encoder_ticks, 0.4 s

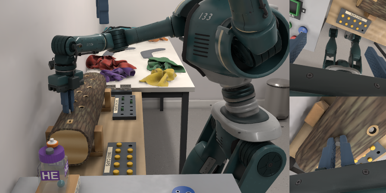R joints 74 19 -74 78 -108 97 -80, 528 -77 163, 1 0 -100, -71 -71 -1, 11. L joints 148 29 -121 89 -42 95 -132, 417 152 484, 0 0 -100, 0 -100 0, 110. Torso joints 422. Base. Camera 465 975 571, -17 -93 -34, -98 18 0
2889,2265,1210,2931,820,3146,1140,11,3732,2376,670,3057,1571,3132,545,110,422,0,0,2048

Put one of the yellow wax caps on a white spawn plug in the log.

2887,2264,1210,2930,819,3144,1144,26,3732,2376,670,3058,1571,3132,545,110,422,0,0,2048
